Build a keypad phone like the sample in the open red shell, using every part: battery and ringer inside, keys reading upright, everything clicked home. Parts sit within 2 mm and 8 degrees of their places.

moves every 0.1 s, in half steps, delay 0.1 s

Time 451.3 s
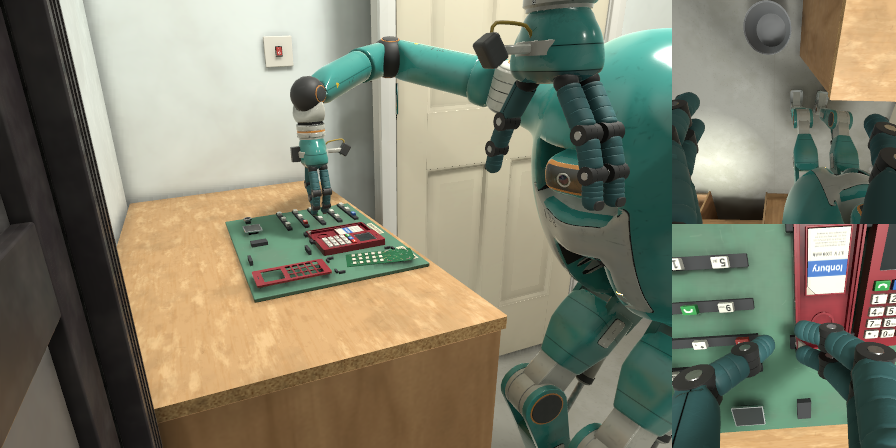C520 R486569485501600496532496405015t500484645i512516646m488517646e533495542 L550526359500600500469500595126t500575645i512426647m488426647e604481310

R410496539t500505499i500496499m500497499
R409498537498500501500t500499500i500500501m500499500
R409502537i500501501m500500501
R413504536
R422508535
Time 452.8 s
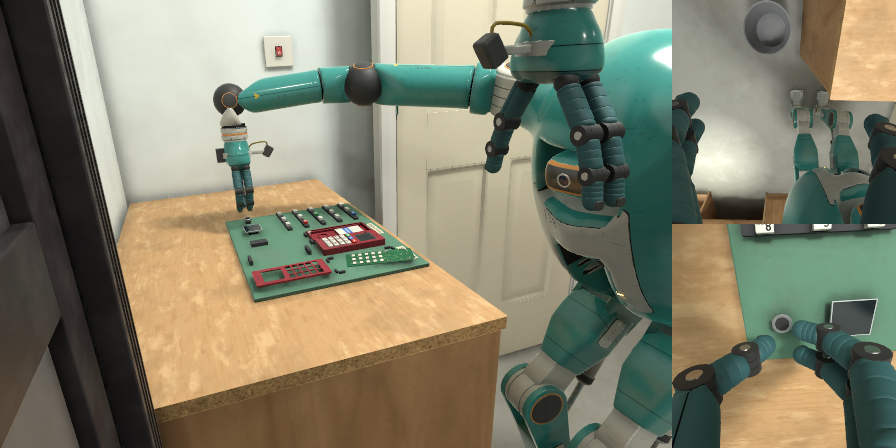C520 R442571503501600494533494406013t500484645i512515647m488515647e516509514 L550526359501600500469500595126t500575645i512426647m488426647e604481310

R498524501
R500526500
R499520498
R499514498
R500510500
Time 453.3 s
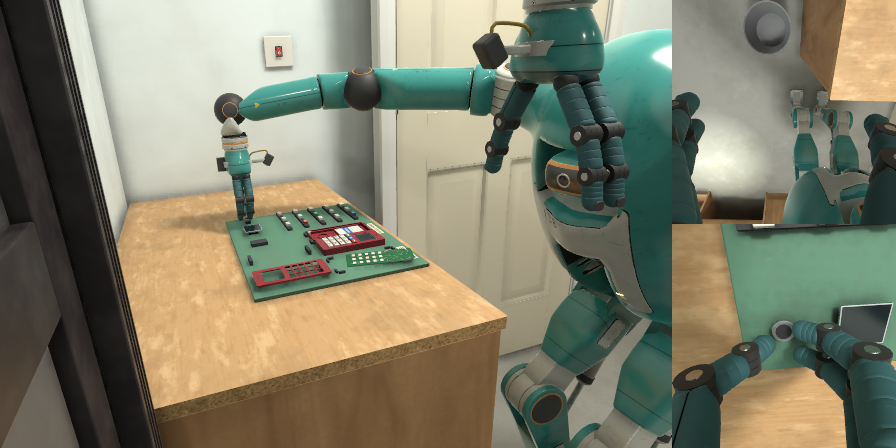C520 R442577503501600494533494406013t500484645i512515647m488515647e515512513 L550526359501600500469500595126t500575645i512426647m488426647e604481310

hold
hold
hold
Rt500503501i500495500m500496500
Rt500504501m500495500
Rt500505500i500495500m500495500
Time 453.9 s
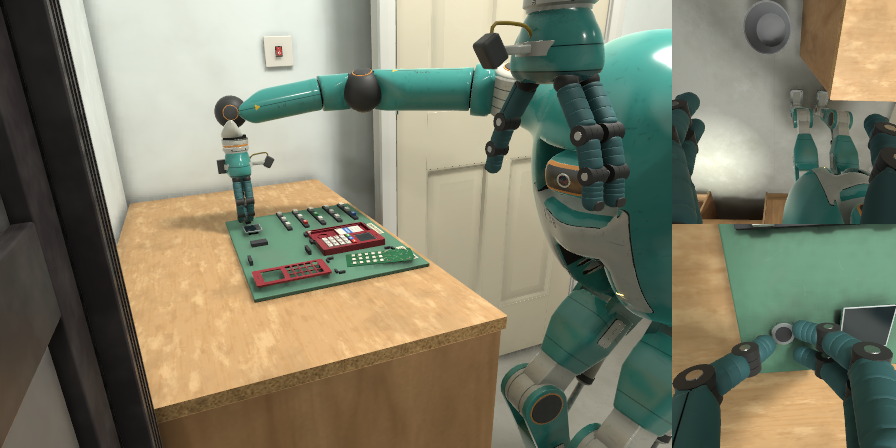C520 R442578503501600494533494406012t500485645i512514647m488514647e515512513 L550526359501600500469500595126t500575645i512426647m488426647e604481310

Rt500500499i500500499m500495500
Rt500499499m500495500
Rm500495500
Rt500504499i500496499m500499499
Rt500507498i500494499m500498498
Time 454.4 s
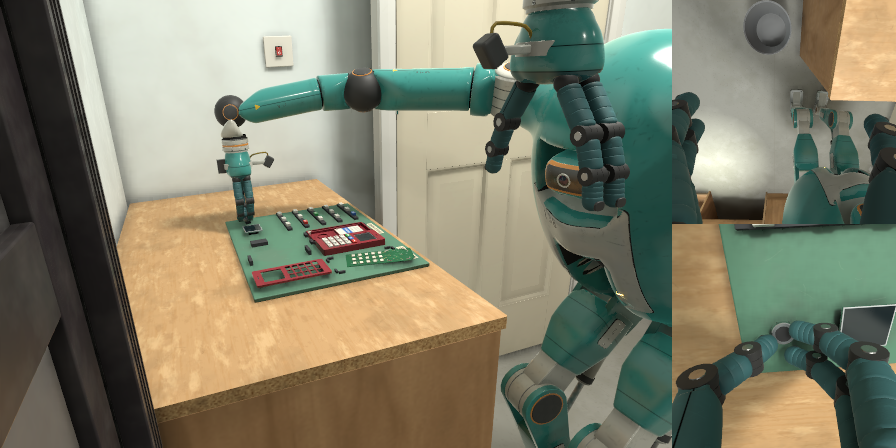C520 R442578503501600494533494406006t500486645i512512646m488507647e515512513 L550526359501600500469500595126t500575645i512426647m488426647e604481310

hold
Rt500505499
Rt500504498i500495498m500499499
R500496500t500505498i500494497m500498499
R500488500i500493497
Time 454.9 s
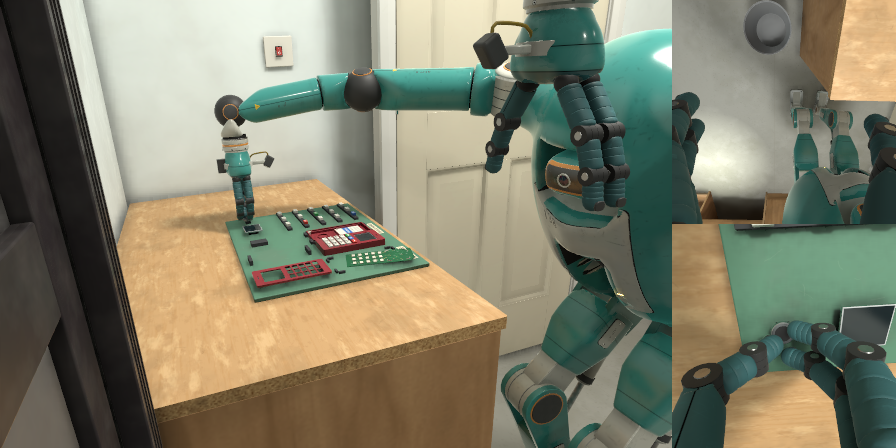C520 R442577503501600494533494406000t500491644i512511647m488505645e515512513 L550526359500600500469500595126t500575645i512426647m488426647e604481310

R500482500t500506498
R500480500
R500480500
R500482500
R500490500
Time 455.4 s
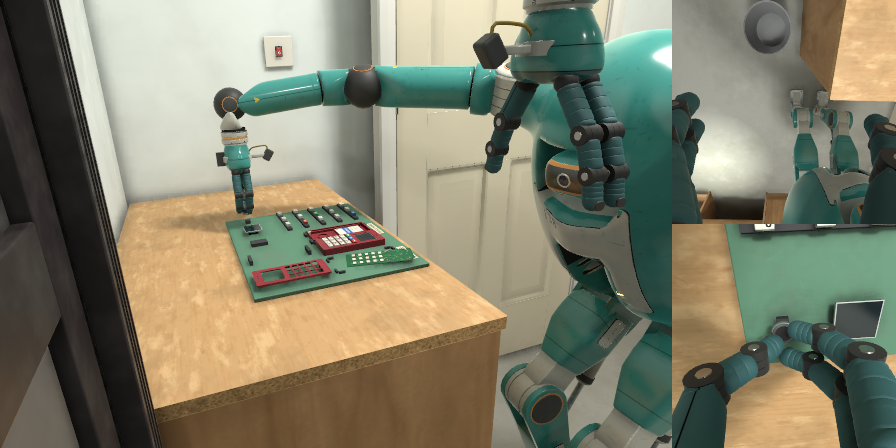C520 R442573503501600494533494406000t500491644i512511647m488503644e516510514 L550526359501600500469500595126t500575645i512426647m488426647e604481310

hold
hold
R516500489
R534500476
R555500467
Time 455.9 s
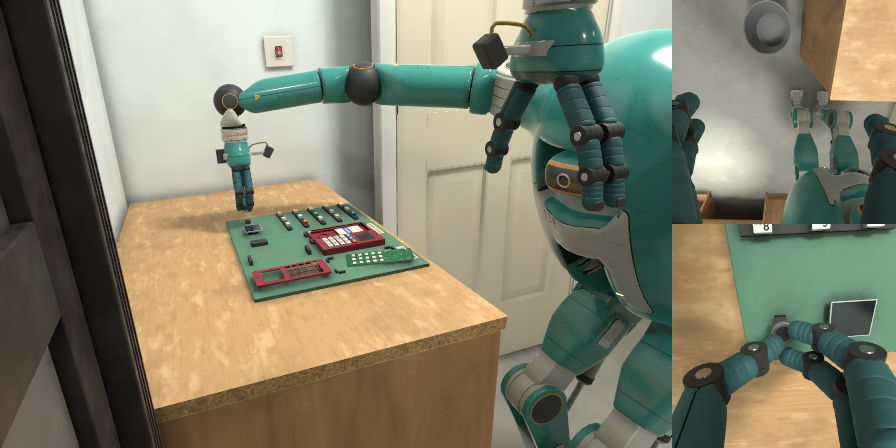C520 R443572502501600494533494406000t500491644i512511647m488503644e516508516 L550526359501600500469500595126t500575645i512426647m488426647e604481310

R570500456
R579500450e532466553 Le502500499
R588502444
R589504443
R586504442
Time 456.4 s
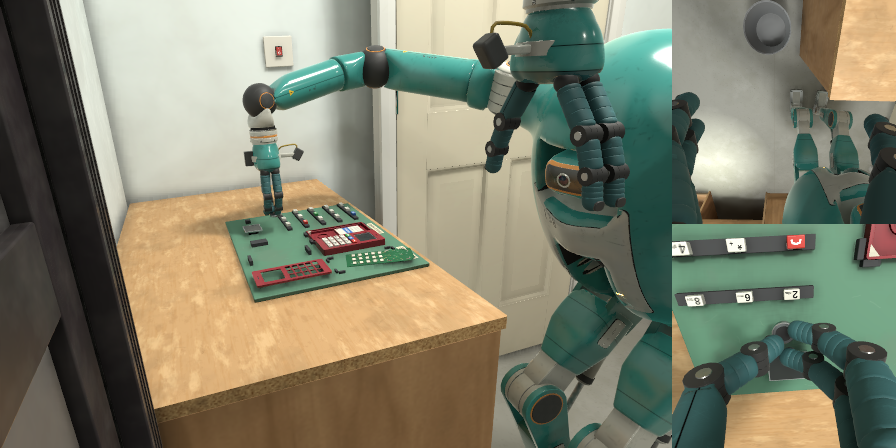C520 R463572490501600495532495406000t500491644i512511647m488503644e525500532 L550526359501600500469500595126t500575645i512426647m488426647e604481310

R582506446
R573508451
R560510460
R545510471
R526514482
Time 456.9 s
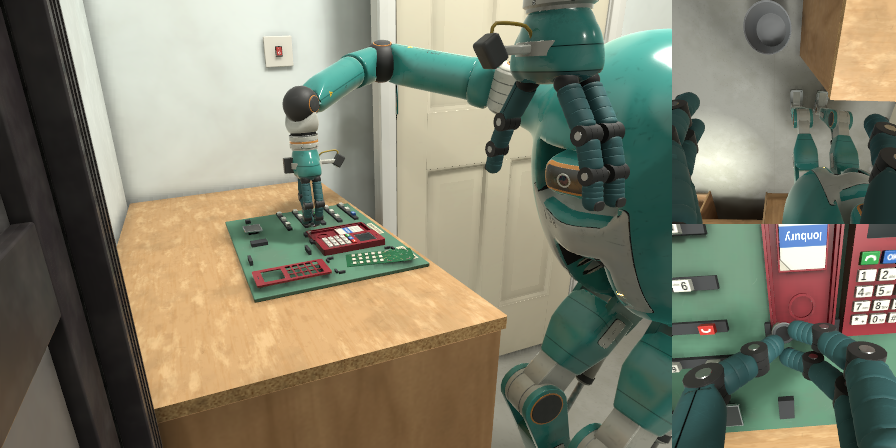C520 R484574476501600495532495406000t500491644i512511647m488503644e528497536 L550526359501600500469500595126t500575645i512426647m488426647e604481310

R511516492
R503512498
hold
hold
hold
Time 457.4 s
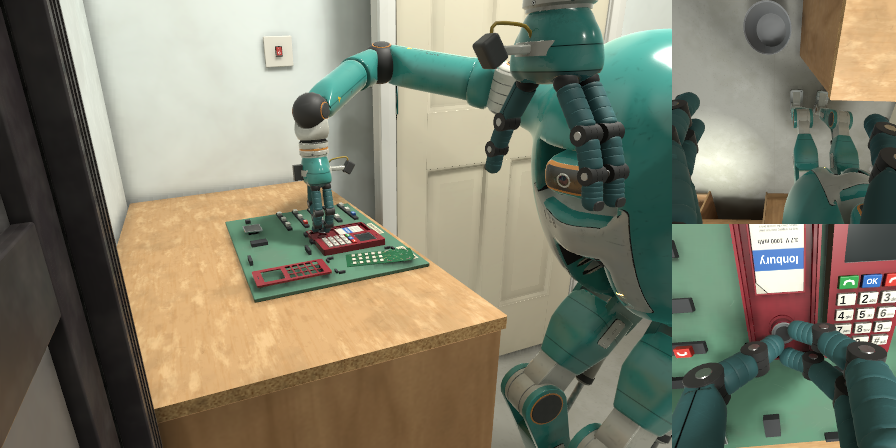C520 R488577473501600494533494406000t500491644i512511647m488503644e528498536 L550526359501600500469500595126t500575645i512426647m488426647e604481310

R498502501
R498506501
R500508500
R500506500
R500506500
hold
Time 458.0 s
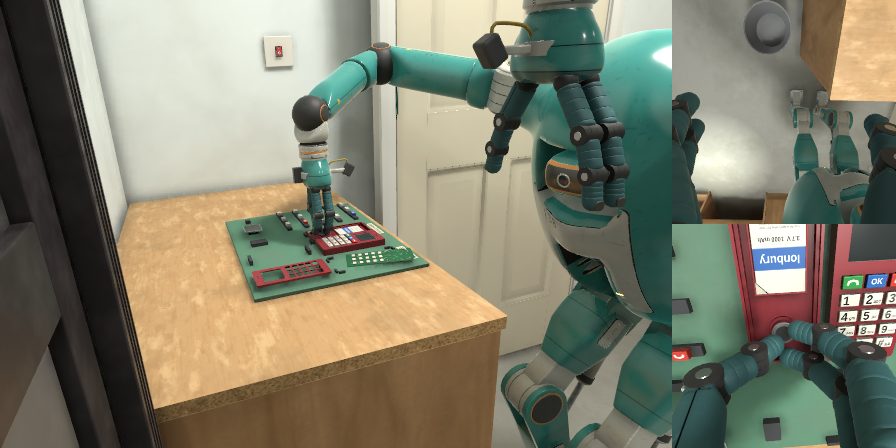C520 R487578474501600494533494406000t500491644i512511647m488503644e527499536 L550526359501600500469500595126t500575645i512426647m488426647e604481310

R500504500
hold
hold
hold
Rt500504498i500493498m500501500
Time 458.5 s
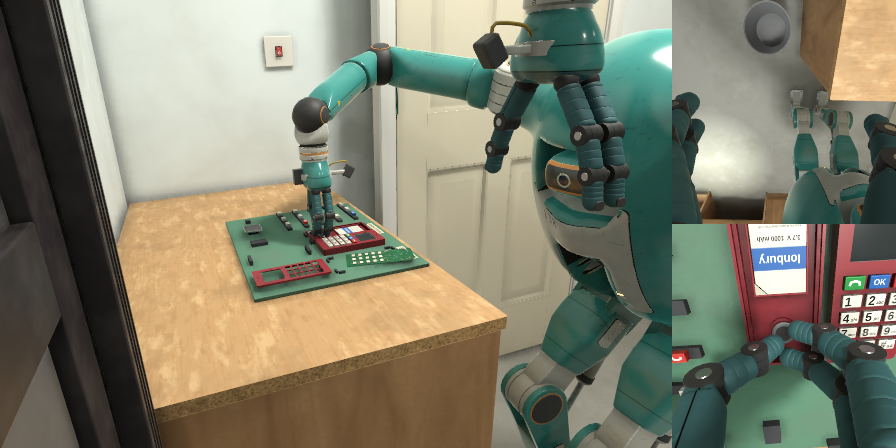C520 R487579473501600494533494406000t500491644i512511647m488503644e527499536 L550526359501600500469500595126t500575645i512426647m488426647e604481310

Rt500500499i500497498m500505501
Rt500495501i500502500m500509502
Rt500493501i500503500m500510502
Rt500493501i500504500
Rt500495501i500503500
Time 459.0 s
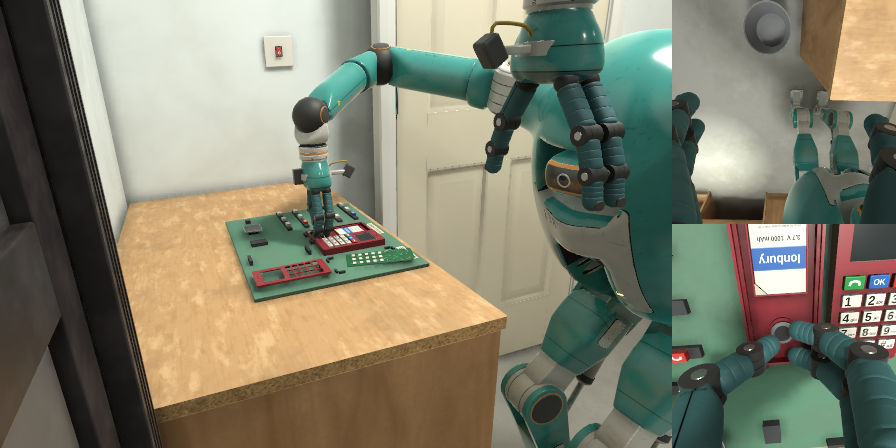C520 R487579473501600494533494406008t500487645i512513646m488512646e527499536 L550526359501600500469500595126t500575645i512426647m488426647e604481310

R501498502t500499500i500501500
R501490502
R500484500e502490499
R499480498e503484498
R499480498e500492497
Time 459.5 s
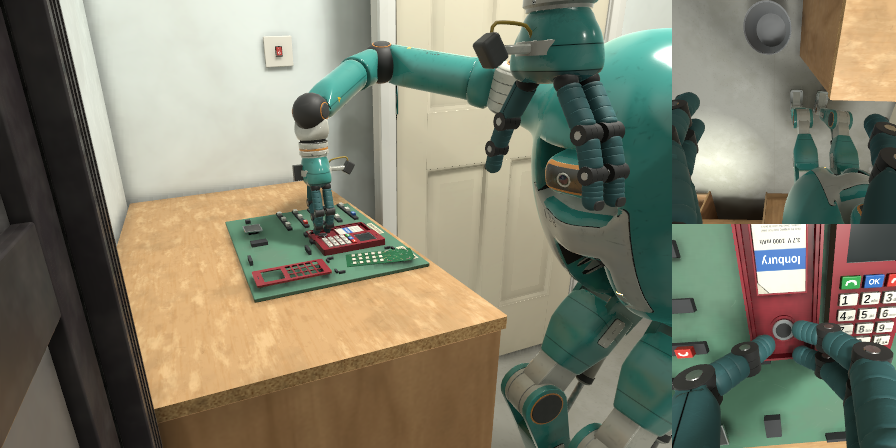C520 R487576474501600494533494406013t500484645i512514646m488514646e528498536 L550526359500600500469500595126t500575645i512426647m488426647e604481310

R502482499e502498503
R500486500e503492500
Re501498502
hold
hold
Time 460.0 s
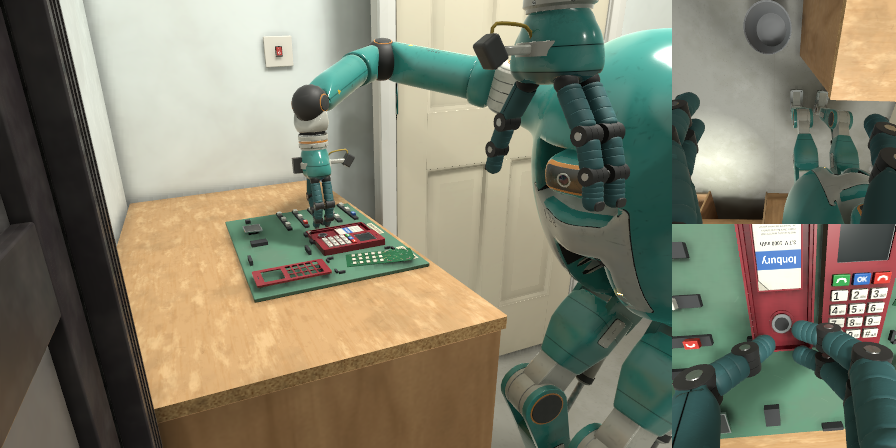C520 R488573474501600494533494406013t500484645i512514646m488514646e528496536 L550526359501600500469500595126t500575645i512426647m488426647e604481310

hold
hold
R511492488500480500500t500495500i500505500m500505500
R520488476500460500500t500490500i500510500m500510500
R522488472501446502500
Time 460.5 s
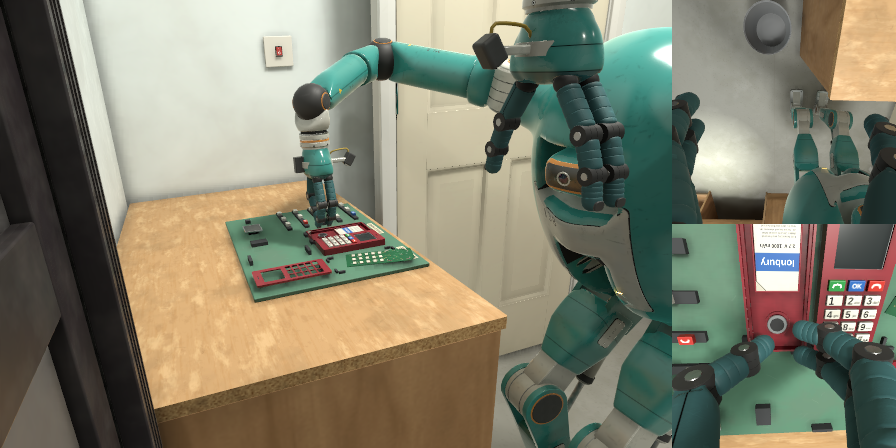C520 R489572472502600494542494410017t500482645i512516646m488516646e528496536 L550526359501600500469500595126t500575645i512426647m488426647e604480310

R521492473501436502500
R519494475501432502500
R520496476500432500500e492496486
R520496476498432501500e494496487
R520496476498432501500e492498486
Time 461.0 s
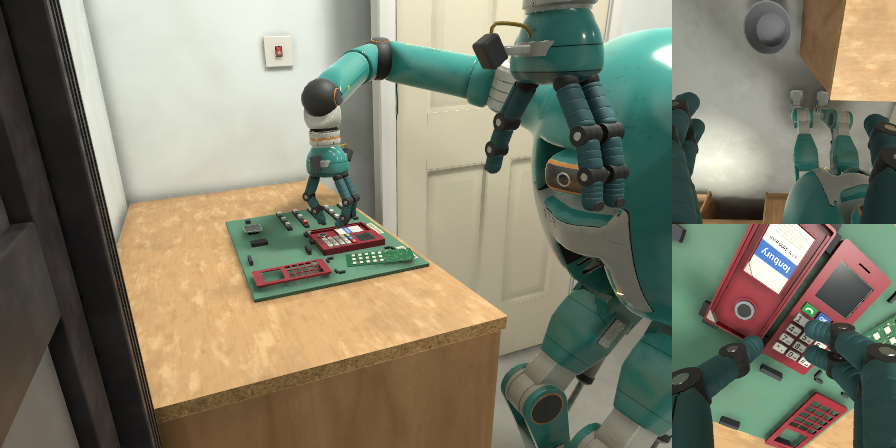C520 R495570465503600497587496451032t500474645i512524647m488524646e526496532 L550526359501600500469500595126t500575645i512426647m488426647e604480310

R518498477498432501500
R518498477498432501500
R518498477501432502500
R518500477501432502500
R518500477498432501500
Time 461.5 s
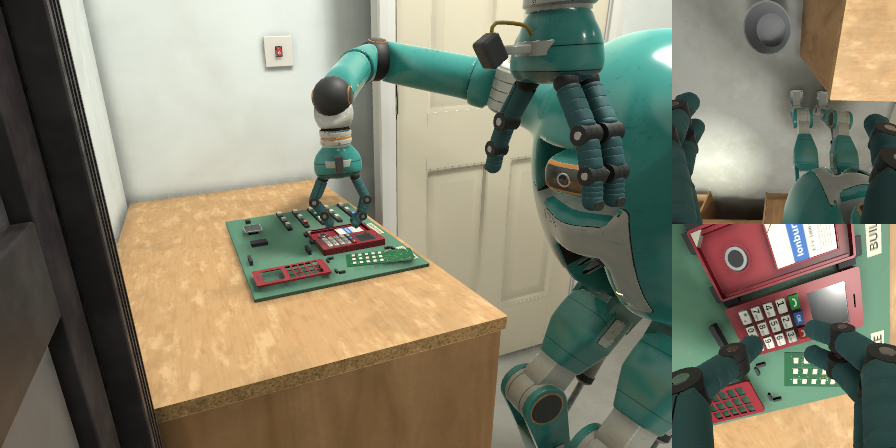C520 R500569458503600498599497514033t500474645i512524647m488524646e524496529 L550526359500600500469500595126t500575645i512426647m488426647e604481310

R518500477497432500500e495496489
R518500477497432500500
R518500477498432501500
R518502477498432501500
R518504477500432500500
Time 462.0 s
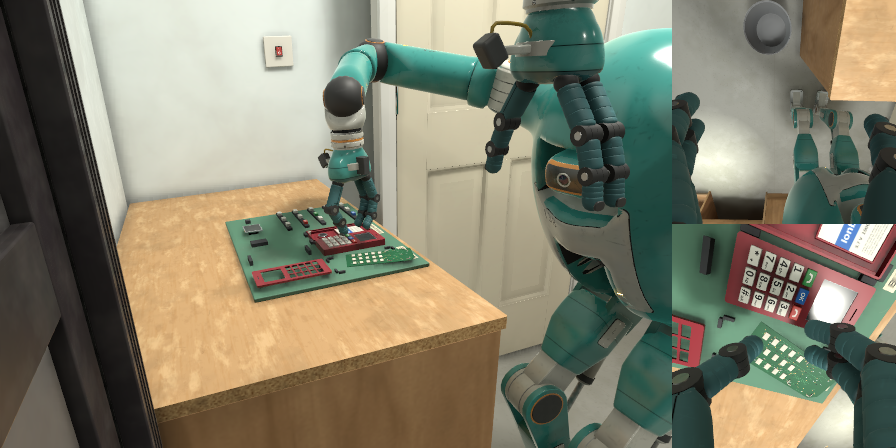C520 R505570453503600498574499567033t500474645i512524647m488524646e522497525 L550526359501600500469500595126t500575645i512426647m488426647e604481310

R518504477499432498500
R520504476497432500500
R520506476497432500500e491504480
R520506476500436500500e490500475
R518508477500458500500
